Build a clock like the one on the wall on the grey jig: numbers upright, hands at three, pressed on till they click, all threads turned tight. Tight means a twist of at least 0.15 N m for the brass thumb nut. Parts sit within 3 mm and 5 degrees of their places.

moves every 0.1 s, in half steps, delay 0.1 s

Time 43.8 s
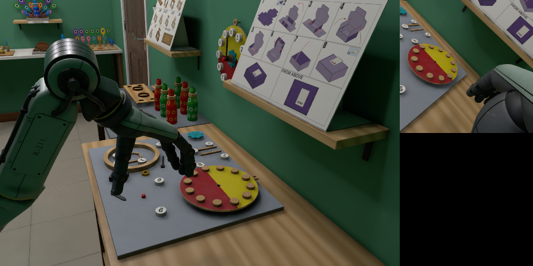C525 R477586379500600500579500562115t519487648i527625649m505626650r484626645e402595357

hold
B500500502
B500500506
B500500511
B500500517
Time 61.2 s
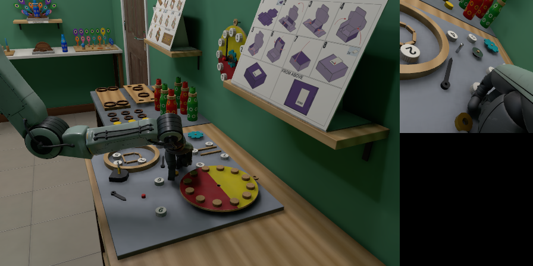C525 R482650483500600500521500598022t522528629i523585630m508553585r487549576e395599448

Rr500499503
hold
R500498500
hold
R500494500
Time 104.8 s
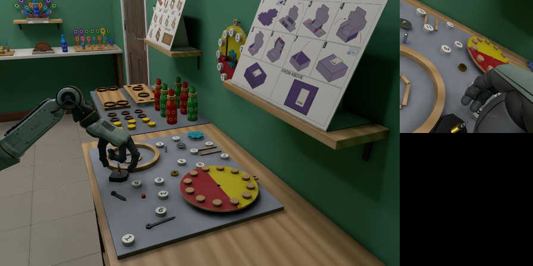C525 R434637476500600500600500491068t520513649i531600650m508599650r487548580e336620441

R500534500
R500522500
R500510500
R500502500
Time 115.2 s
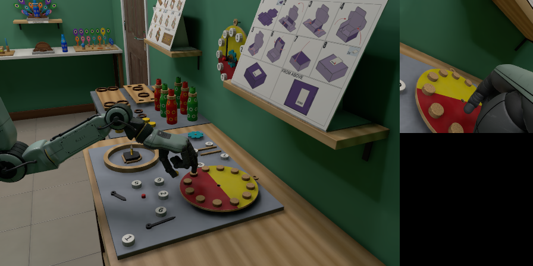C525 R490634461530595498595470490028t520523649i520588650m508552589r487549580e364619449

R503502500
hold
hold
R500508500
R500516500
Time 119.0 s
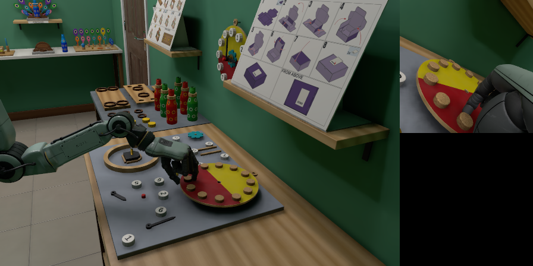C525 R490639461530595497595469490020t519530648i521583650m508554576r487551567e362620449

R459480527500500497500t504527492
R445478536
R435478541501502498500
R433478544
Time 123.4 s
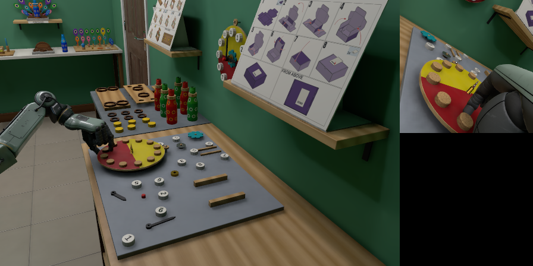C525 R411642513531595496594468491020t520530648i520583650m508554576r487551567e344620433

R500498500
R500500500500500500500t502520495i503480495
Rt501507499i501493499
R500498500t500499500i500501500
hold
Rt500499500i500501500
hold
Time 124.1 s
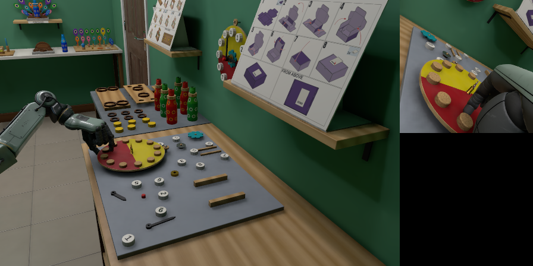C525 R411642513531595496595469491023t520527648i520585650m508554576r487551567e344620434

Rt500498500i500502500
Rt500494500i500506500m500499504r500499504
Rt500493500i500506500m500498508r500499506
Rt500496500i500503500m500498509r500499507
Rm500499508r500499507
Rm500500506r500499506
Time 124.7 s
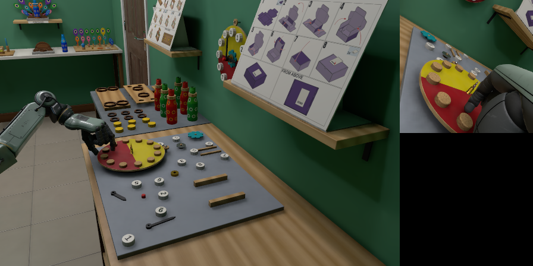C525 R411642513531595496594469491031t520521649i520591650m508552583r487550573e344620433

Rr500498505
Rr500499503
Rm500500501
hold
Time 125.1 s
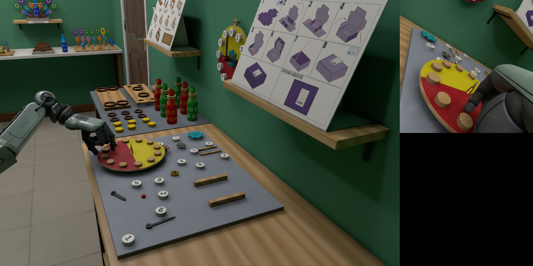C525 R411642513531595496594469491031t520521648i520591650m508552589r487548580e344620433

R500496500
R500484500
R500470500
R500452500
R505438504t500498500i500502500
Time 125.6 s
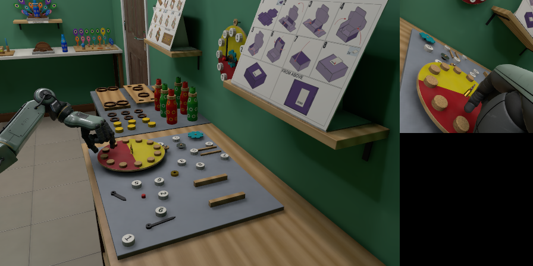C525 R411638513531595496594469491031t520521648i520591650m508552589r487548580e344620434

R528452516500498503500t500495500i500505500
R556474529499498507500t500491500i500509500
R578488540501498508500t500490500i500510500
R588494546501496508500
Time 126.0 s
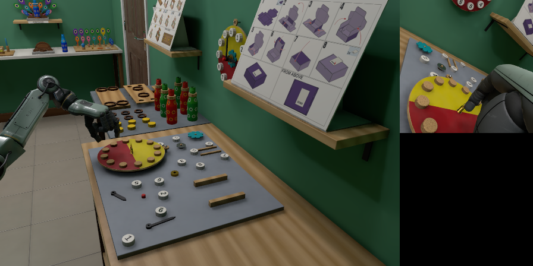C525 R419628517528596497596472492040t520515649i520597650m508552589r487548580e348621448

R592498548501496508500i500503500
R592498548501496508500
R590498547502496507500
R590500547502496507500
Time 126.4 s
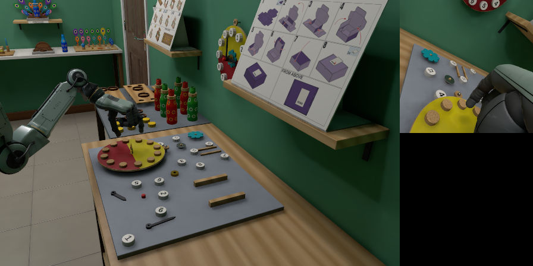C525 R439628528520598498598480494048t520510649i520602650m508552589r487548580e359619464

R592502548501496508500
R592504548501496508500
R592508548502496507500
R590510547502496507500
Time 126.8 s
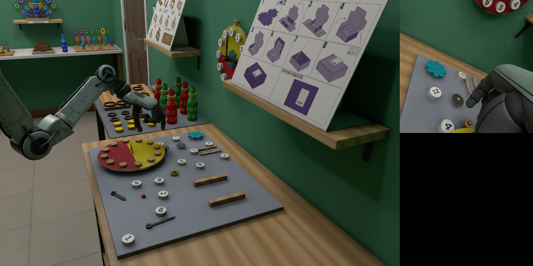C525 R456628537514599498599486497048t520510648i520602650m508552589r487548580e370614474

R589512549502496507500
R589514549501496508500
R587516547501496508500
R586516546502496507500
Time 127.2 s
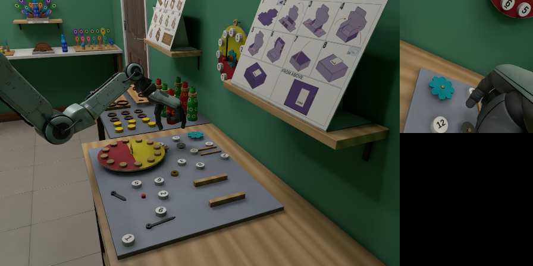C525 R478631548506600499600494500048t520510648i520602650m508552589r487548580e389602488

R581516542504496505500
R572516538502498504500
R551518529502498504500
R532516520
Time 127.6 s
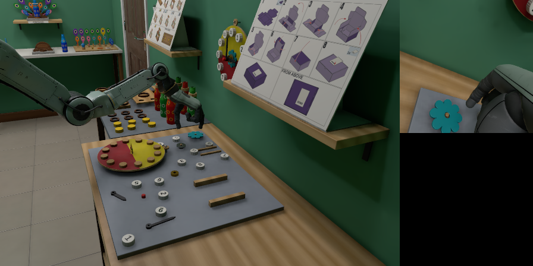C525 R494634556501600499600499502048t520510648i520602650m508552589r487548580e400592494

R515510509
R503504502500500500500
hold
R499500502
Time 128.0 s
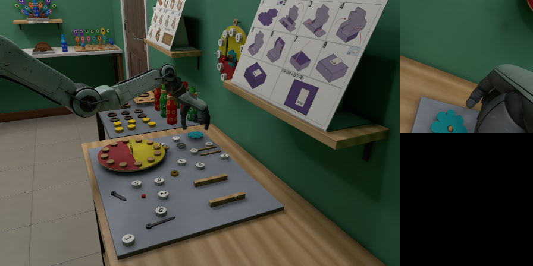C525 R498636558500600499600500503048t520510648i520602650m508552589r487548580e404587496

hold
hold
R499508504
R500516510
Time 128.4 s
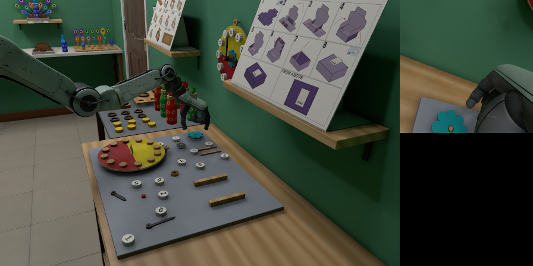C525 R498636559500600500600500503048t520510648i520602650m508552589r487548580e404587496

R498528509
R499536504501500498500
R500534500
R500522500
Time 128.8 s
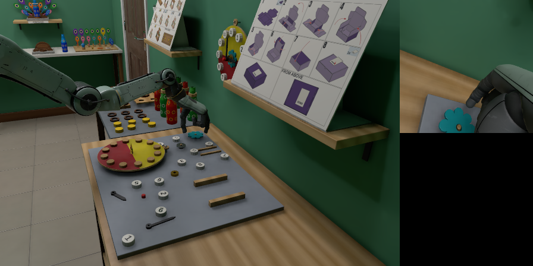C525 R498643560500600500600500503048t520510648i520602650m508552589r487548580e404587497

R500510500
hold
hold
Rt500503500i500499500
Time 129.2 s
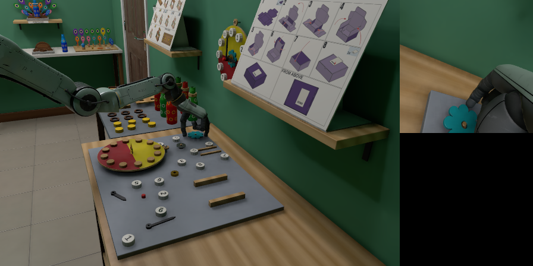C525 R498645560501600500600499503048t520510648i520602650m508552589r487548580e404587497

Rt500507500i500495500
hold
Rt500505500i500495500
Rt500504500i500495500
Rt500504500i500495500
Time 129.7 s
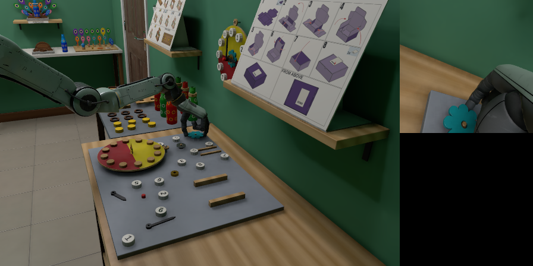C525 R498645560500600500600500503038t520517649i520596650m508552589r487548580e404587497

Ri500495500
hold
Rt500508499i501492499m500500497r500500497
Rt500513499i501488499m500500496r500500496
hold
Rt501514498i501487498m500500496r500500496
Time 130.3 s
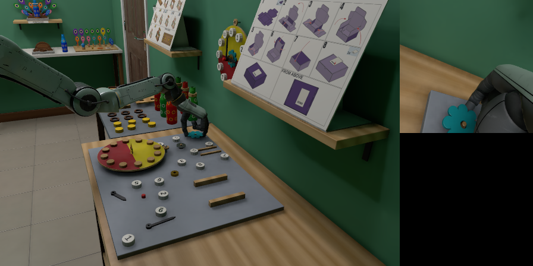C525 R498645560500600500600500503036t519518649i520594650m508552587r487549577e404587497

Rm500500496
Rm500500496r500500497
Rm500500496r500501497
R500498500
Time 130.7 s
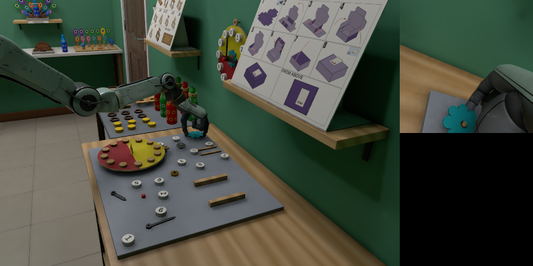C525 R498645560500600500600500503035t520519648i519593650m508552582r487549573e404587497

R500490500m500500496r500501497
R500480500
R500468500m500501497r500501497
R497458498
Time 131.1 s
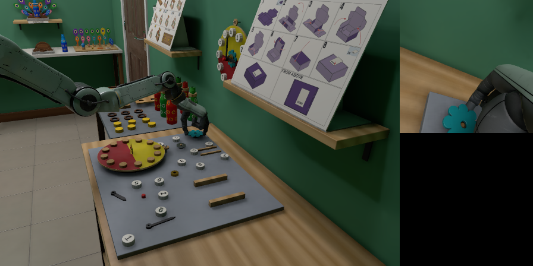C525 R498642560501600500600499502035t520519648i519593650m508552577r487550570e404587497

R478460483
R459468465m500501499r500501499
R444476452
R436478445
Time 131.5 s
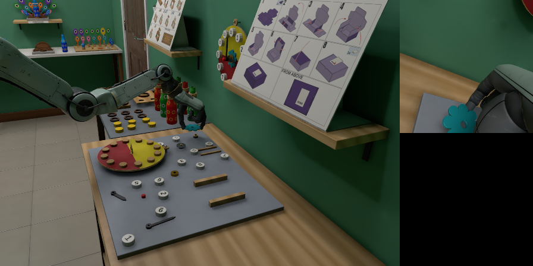C525 R492634555501600501600499502036t520519648i519594650m508554576r487551568e397595492

R431482442
R427482438
R422482434
R417482433
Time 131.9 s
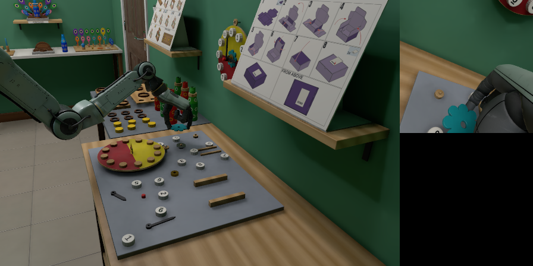C525 R477629542501600501600499503036t520519648i519593650m508554575r487551567e385607481

R417484433
R419486432
R419486432
R417488431498498503500
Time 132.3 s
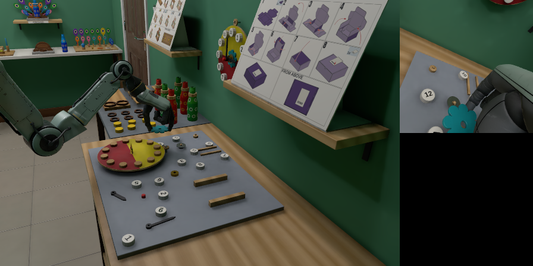C525 R459626527502600501600498502036t520519648i519593650m508554575r487551567e373615470

R422496434
R430514440
R444526452
R462528468
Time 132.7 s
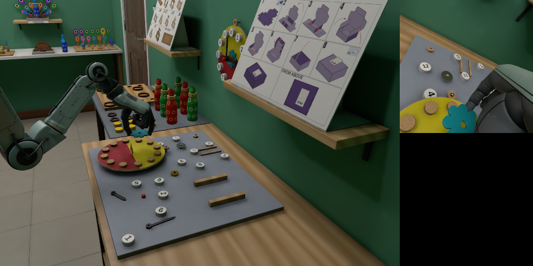C525 R444626515501600501600499503036t520519648i519593650m508554575r487551567e363619461

R478524483
hold
R498504499
hold
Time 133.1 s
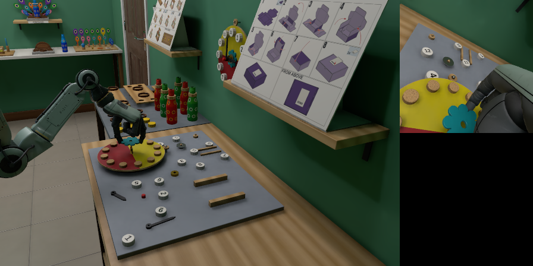C525 R438630511500600500600500503036t520519648i519593650m508554575r487551567e356620455

hold
R500510497
R500522497
R498532499
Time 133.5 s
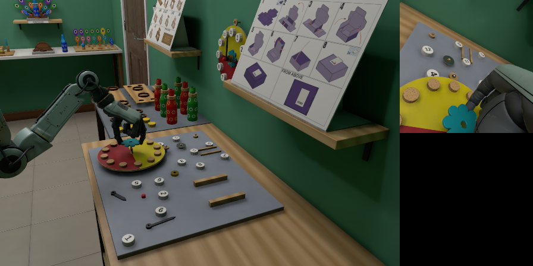C525 R438633510500600500600500503036t520519648i519593650m508554575r487551567e355620454

R500536500
R500532500
R500522500
R500512500
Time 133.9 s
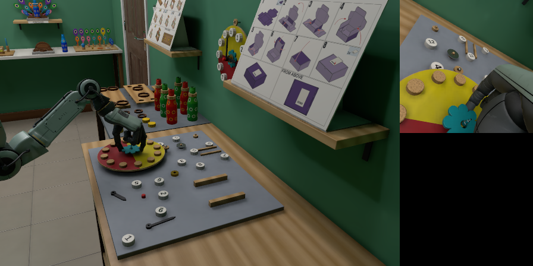C525 R438639510500600500600500503036t520519648i519593650m508554575r487551567e353621451

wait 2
Rt500507500i501493500
Rt501500500i500499500
Rt500499500i500501500
hold
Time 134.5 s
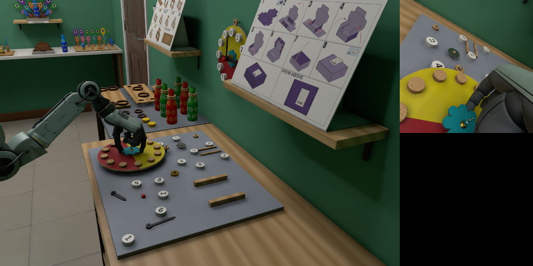C525 R438640510500600500600500503038t520517649i519594650m508554575r487551567e352621451

Rt499500500i500501500
Rt500499500i500501500
Rt500495500i500506500m500500501r500500501
Rt500493500i500508500m500499506r500498506
Ri501508500m500499507r500499506
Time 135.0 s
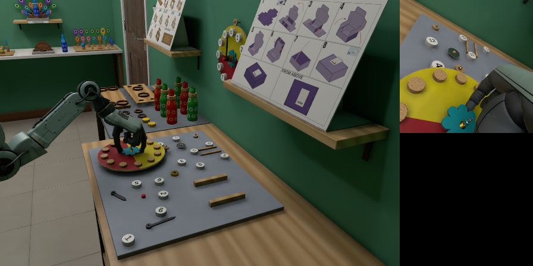C525 R438640510500600500600500503042t520514649i519597650m508554576r487551568e352621451

Rt500498500i501506500m500500507r500499506
Rm500500507r500499506
Rm500500506r500499506
Rm500499505r500499504
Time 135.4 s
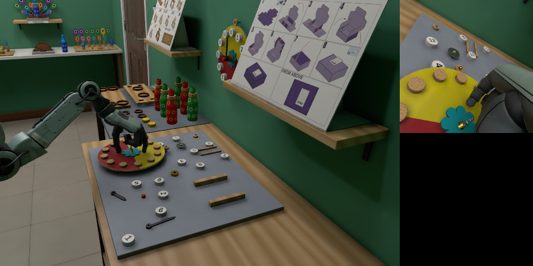C525 R438640510500600500600500503049t520510649i520604650m508553585r487549576e352621451

Rt500502500i500499500
R500492500t500507500i500493500m500499500
R500478500t500512500i500488500m500500496r500500496
R500460500t500499500i500498500m500500501r500500501
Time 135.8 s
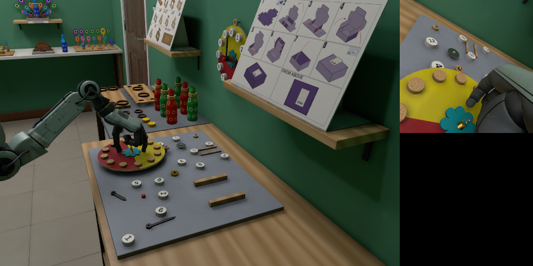C525 R438638510500600500600500503043t520514649i520601650m508552588r487549579e353621451

R500444500
R500444500
R500456500
R500474500
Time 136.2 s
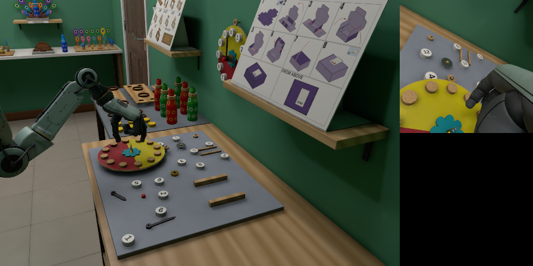C525 R438627510500600500600500503045t520512649i520601650m508552590r487549580e357620455

R502488501
hold
hold
hold
Rt500499500i500502500
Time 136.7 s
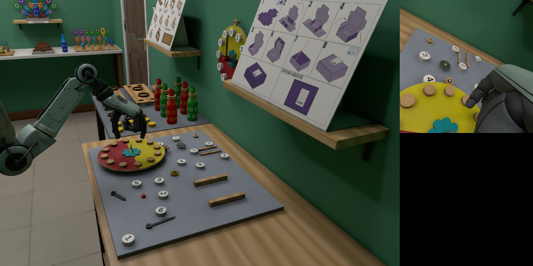C525 R438625510500600500600500503046t520512649i520601650m508552590r487549580e359620457

Rt500494501i500508501
Rt500489501i499512501
Rt501485501i500519499
Rt500485500i500513499
Rt500489499
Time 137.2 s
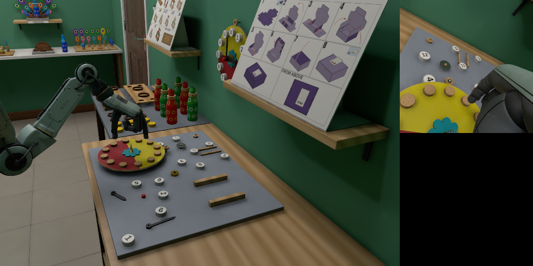C525 R438625510500600500600500503068t520498650i519618650m508552590r487549580e359620457

Rt499491498i500505499
hold
hold
R506498502t500504501i500496501
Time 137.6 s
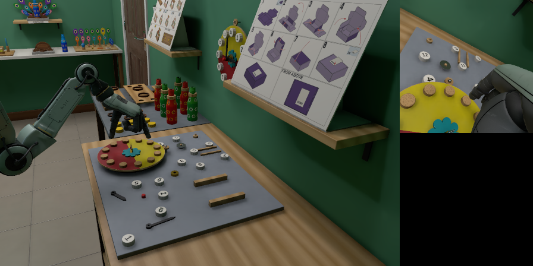C525 R438625510500600500600500503081t519487647i519623649m508552590r487549580e359620457

R515496507t500509501i500492501
R527498514t500512501i500490500
R540500521t500512500i500493499
R552500525t500511500
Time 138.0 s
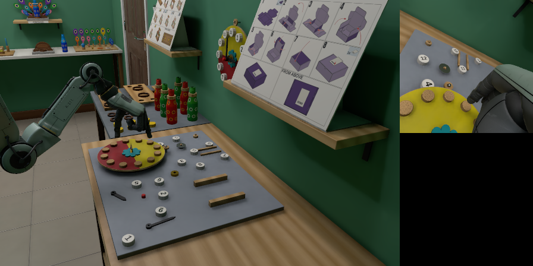C525 R444625513500600500600500503063t519499649i520610651m508552590r487549580e363619461

R559500528500502500500t500511500i500496499
R564508532t500510498i500493500
R565516533t501511491i500490496
R564518532501502498500t501511484i500489490
